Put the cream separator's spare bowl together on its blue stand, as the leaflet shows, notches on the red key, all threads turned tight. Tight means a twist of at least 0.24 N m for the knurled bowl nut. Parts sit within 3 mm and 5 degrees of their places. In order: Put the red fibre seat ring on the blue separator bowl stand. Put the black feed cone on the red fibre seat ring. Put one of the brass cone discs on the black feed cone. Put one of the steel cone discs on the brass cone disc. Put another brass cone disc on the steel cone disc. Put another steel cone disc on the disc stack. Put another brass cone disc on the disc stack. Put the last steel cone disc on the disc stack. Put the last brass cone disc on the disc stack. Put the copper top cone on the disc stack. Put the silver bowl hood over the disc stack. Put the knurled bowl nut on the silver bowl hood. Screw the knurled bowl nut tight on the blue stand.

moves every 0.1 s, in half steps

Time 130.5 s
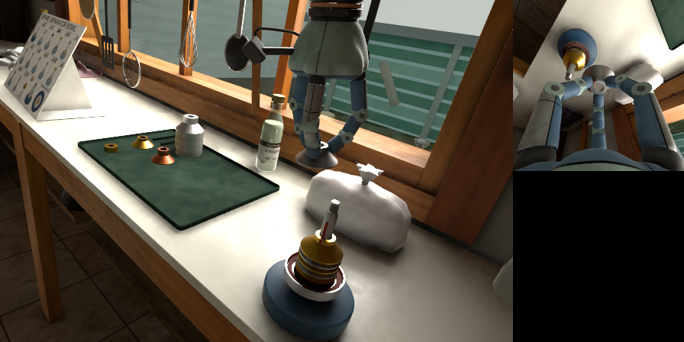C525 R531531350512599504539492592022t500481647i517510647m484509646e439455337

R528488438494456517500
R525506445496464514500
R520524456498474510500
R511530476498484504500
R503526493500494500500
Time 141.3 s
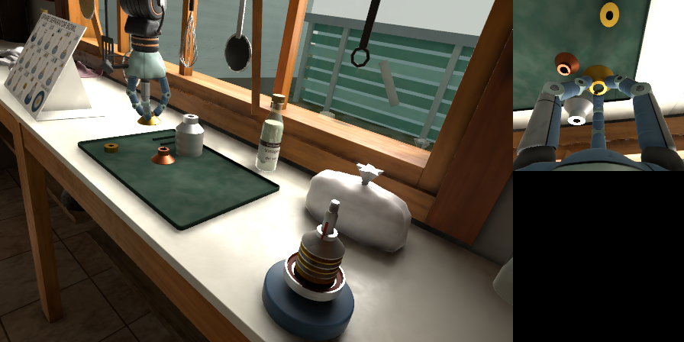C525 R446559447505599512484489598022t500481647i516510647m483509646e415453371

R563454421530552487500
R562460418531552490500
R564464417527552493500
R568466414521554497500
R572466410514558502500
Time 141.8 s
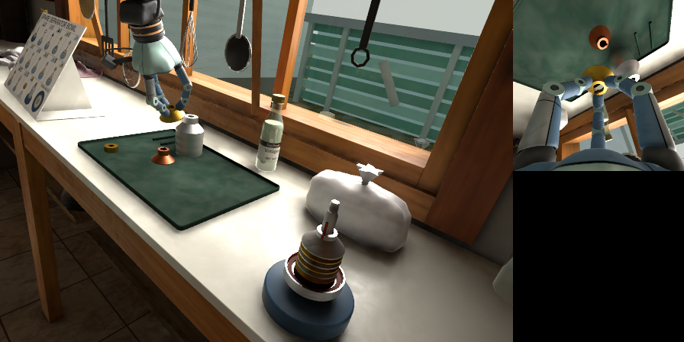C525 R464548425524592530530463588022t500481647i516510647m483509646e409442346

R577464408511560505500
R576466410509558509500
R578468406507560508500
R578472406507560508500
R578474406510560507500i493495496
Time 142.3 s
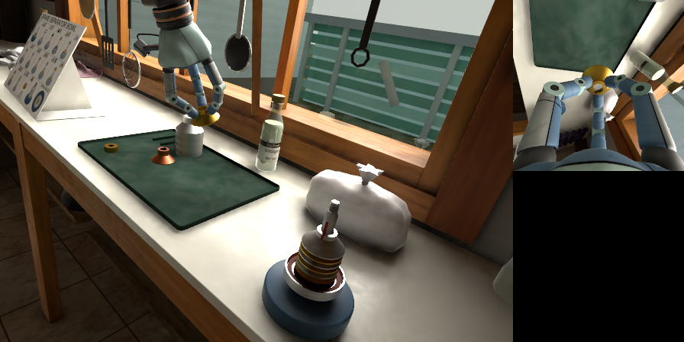C525 R486539399533592524575460553022t500481647i516510647m483509646e405440337

R580478407508558506500
R580480407508558506500
R580480407510560507500
R581482405509560509500
R580484407504558515500
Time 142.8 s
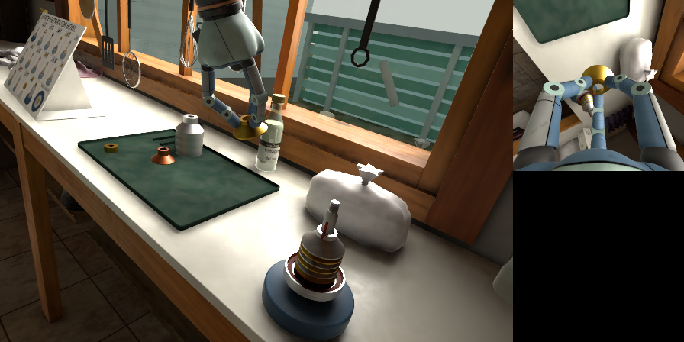C525 R507533372536592514593463500022t500481647i516509647m483509646e410441336

R577486412503556523500
R575488418500554529500
R573488417498552532500
R572490419497548530500
R569496421497542525500
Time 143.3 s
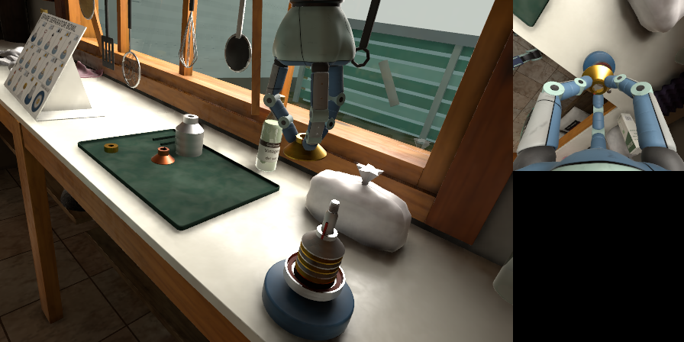C525 R527529349514599502588488454022t500481647i516509647m483509646e434451337

R557514434498530519500
R540530450499518511500
R521532474500508504500
R508526493
R501518498498500499500
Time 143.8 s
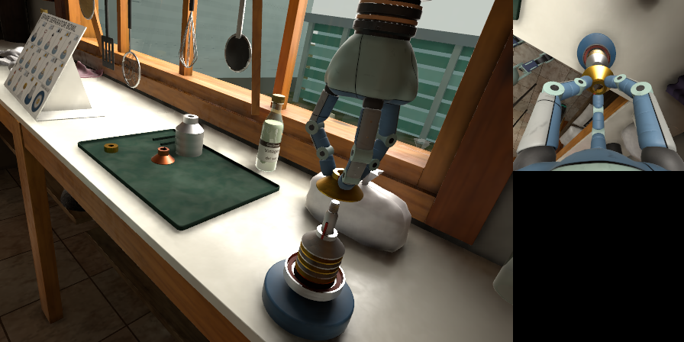C525 R536535337504600500580497440022t500481647i516509647m483509646e449461334

R500510500
hold
R500502500
hold
hold
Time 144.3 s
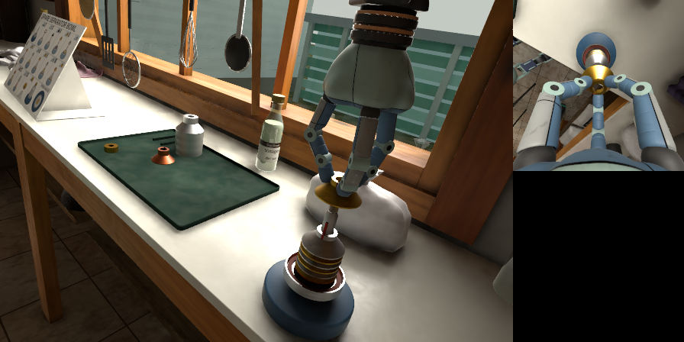C525 R536537337504600499580496440022t500481647i516509647m483509646e449462334

hold
R502514501
R502528501
R500534500
R500532500
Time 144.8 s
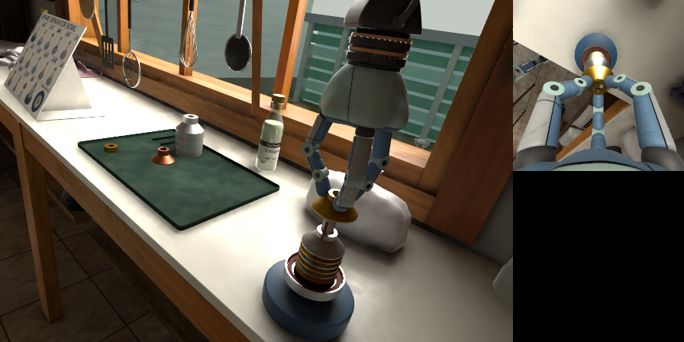C525 R537543337504600499580496440022t500481647i516509647m483509646e450462334

R500530500
R500530500
R500530500
R500530500
R499528502i495496497
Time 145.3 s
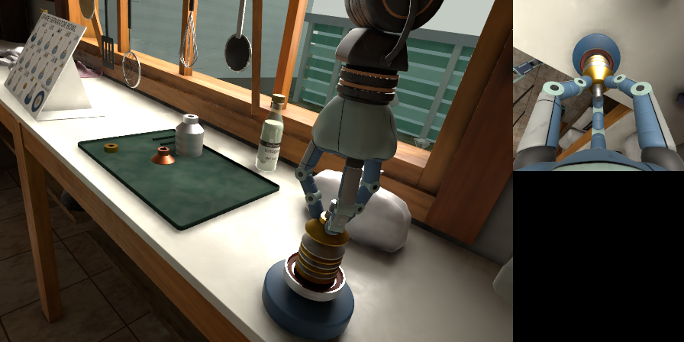C525 R537551337504600499580496440022t500481647i516509646m483509646e451464334

R500520500
R500512500
R502506501
hold
hold
R501502503t500504498i496497498m505497498
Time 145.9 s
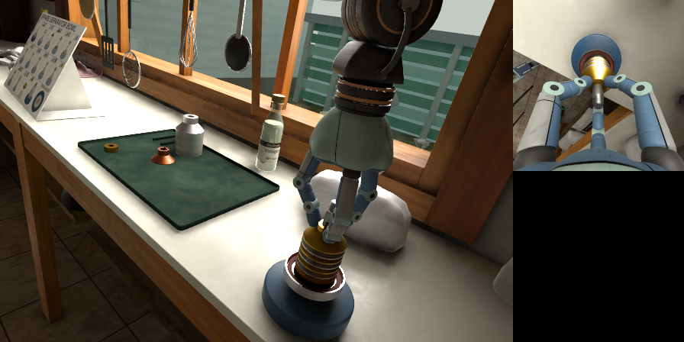C525 R537553337504600499580496440022t500481647i516509646m483509646e452465334

Rt500501499i499499499m502499499
Rt500499500i501501500m499500500
Rt500497500i503502500m497502500
R500500500t500496500i504502500m497502500
hold
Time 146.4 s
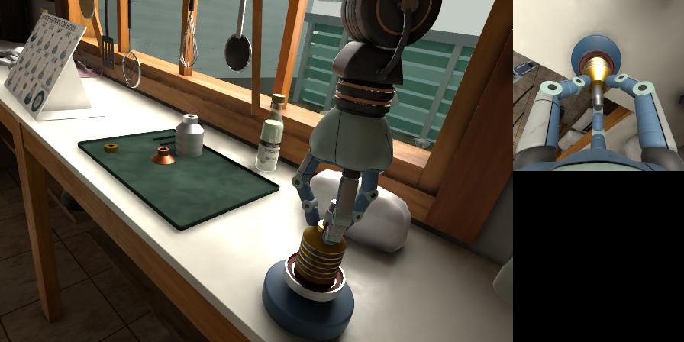C525 R537553337504600499580496440028t500478647i519510646m480511646e452465334

Rt500498500m500501500
hold
R500498500t500496500i503502500m497502500
R500484500t500497500
R500466500
R500440500i502501501
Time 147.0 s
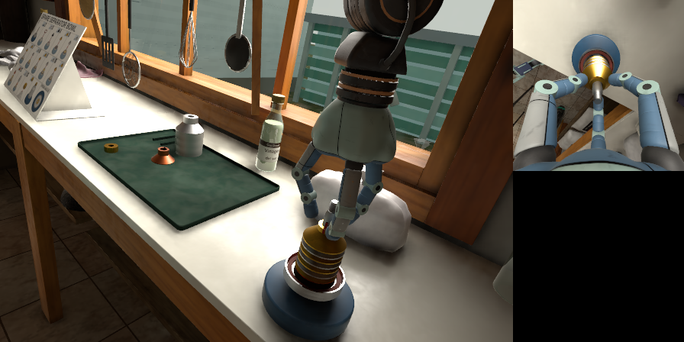C525 R537550337504600499580496440037t500473647i523513646m477513646e451464334

R498420504
R485424519500502496500
R468442541502504490500
R447470564505508480500
R431494583508510473500
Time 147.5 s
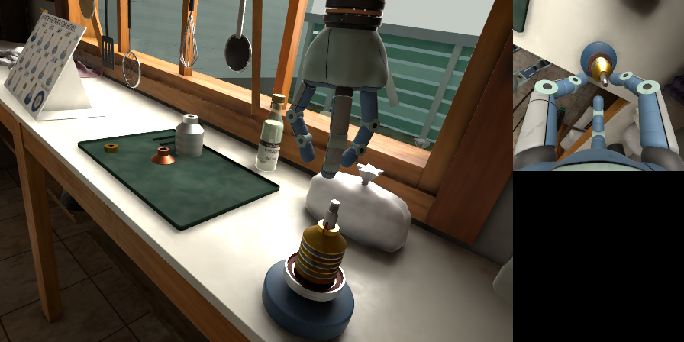C525 R530533346513599501577490437039t500473647i524513647m476513646e438454336

R423508592513510471500
R422514594516510470500
R422516594518510475500
R421518596521508483500
R424520595520508494500
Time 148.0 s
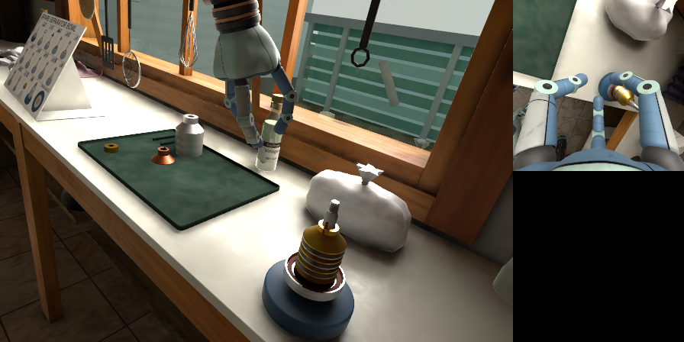C525 R509537372537592512567482428039t500473647i524513647m476513646e413442337

R424522595516508503500
R426524594514508508500
R426524594515508511500
R426528594515508511500
R426532594511508514500
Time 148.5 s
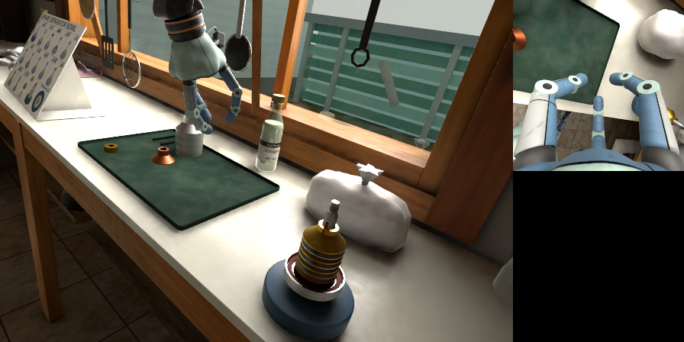C525 R488543398534591522561497421039t500473647i524513647m476513646e409441340

R430534596504508520500
R430538596496508527500
R433542595486510531500
R434546591481510533500
R439552586478510529500
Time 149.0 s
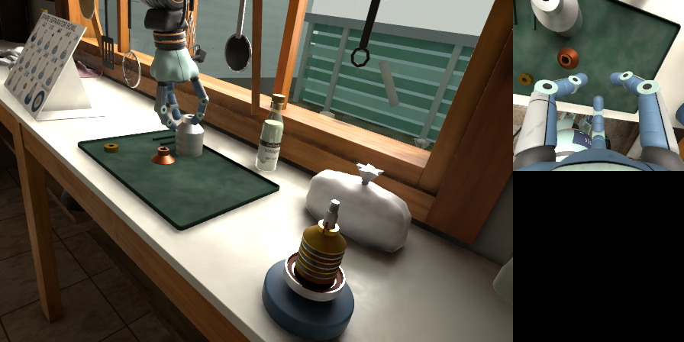C525 R468554423513598513553504416039t500473647i524513647m476513646e417447356

R446556574478508523500
R459560556486506516500
R473558534491504509500
R486546516
R495532506499500502500
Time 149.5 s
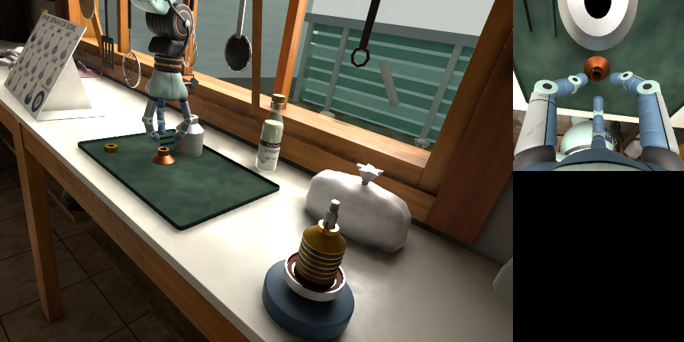C525 R458569436500600500549500413039t500473647i524513647m476513646e423458374

R499518502
R500508500
hold
hold
hold
R500502500
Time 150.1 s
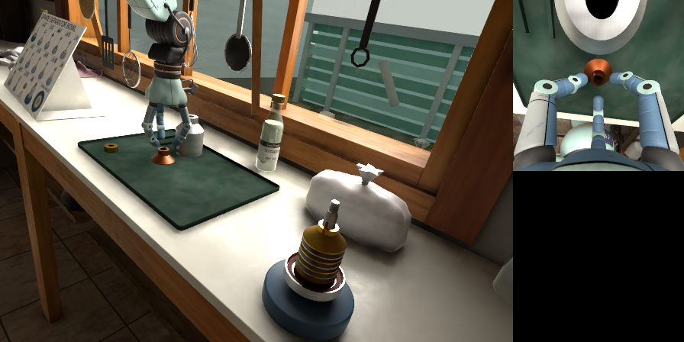C525 R458572437500600500549500413039t500473647i524513647m476513646e424459375

hold
R500500500
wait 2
R500514500
R498528499
R498534499
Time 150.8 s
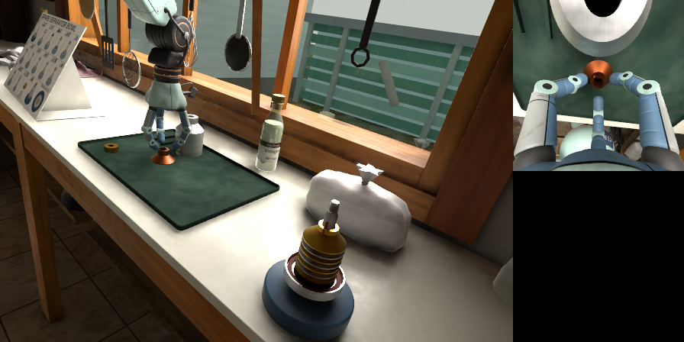C525 R458575437500600500549500413039t500473647i524513647m476513646e425461376

R500528500
R500516500502500501500
hold
hold
R500500500t500505500i495497500m504498500
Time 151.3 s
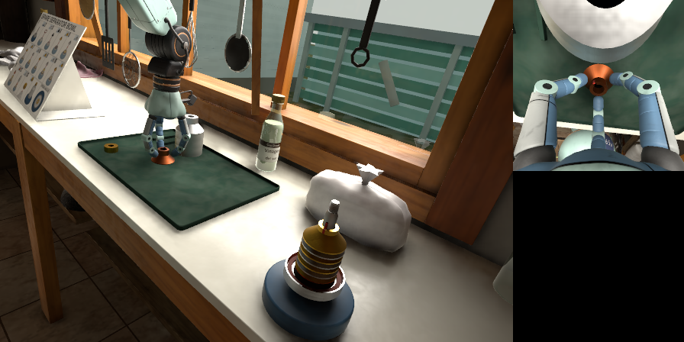C525 R458579437500600501549501413039t500473647i524513647m476513646e426462377

hold
Rt500505500i495497500m504498500
Rt500505500i495497499m504498500
Rt500505500i495497500m504498500
Rt500505500i495498500m504498500
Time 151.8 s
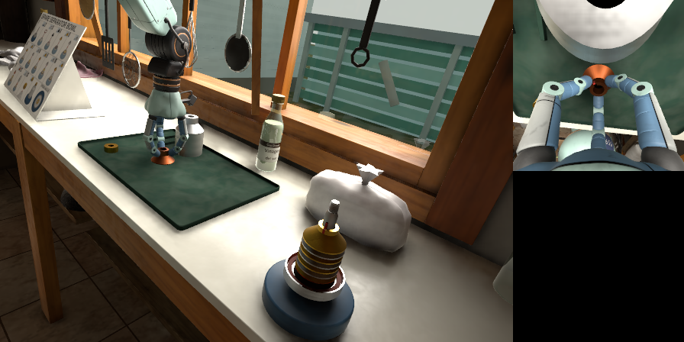C525 R458579437500600501549501413024t500481647i517510647m482510647e426462378

Rt500500499i500500499m504498500
Rt500503499i496497498m503498499
Rt500506497i492495495m507496496
Rt500505498i493496497m504498497
Rm504498498
